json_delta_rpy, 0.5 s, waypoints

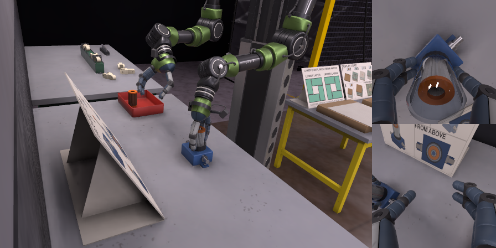R 549 -122 174, 66 14 -74, 21 -98 0, 65, tips 0 -42 146, 12 41 147, -12 41 147. L 547 93 64, -1 -1 -100, 96 27 -1, 61, tips 0 40 145, 12 -38 147, -12 -37 147. Base. Camera 1246 554 523, -72 -54 -43, -62 78 7

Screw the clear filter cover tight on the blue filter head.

{"right": {"position": {"x": 0.1, "y": 0.1, "z": 0.0}, "thumb": {"thumb_x": 0.0, "thumb_y": -0.2, "thumb_z": 0.0}, "index": {"index_x": 0.0, "index_y": 0.3, "index_z": 0.0}, "middle": {"middle_x": 0.0, "middle_y": 0.0, "middle_z": -0.1}}, "left": {"position": {"x": 2.5, "y": 0.0, "z": 0.4}, "rotation": {"roll": 0.2, "pitch": -0.5, "yaw": 70.2}, "grip": 0.50, "thumb": {"thumb_x": 0.0, "thumb_y": -0.3, "thumb_z": 0.0}, "index": {"index_x": 0.0, "index_y": -1.1, "index_z": 0.0}, "middle": {"middle_x": 0.0, "middle_y": -1.2, "middle_z": 0.0}}, "base": {"forward": 0.1, "left": 0.0, "turn_left": 0.0}}
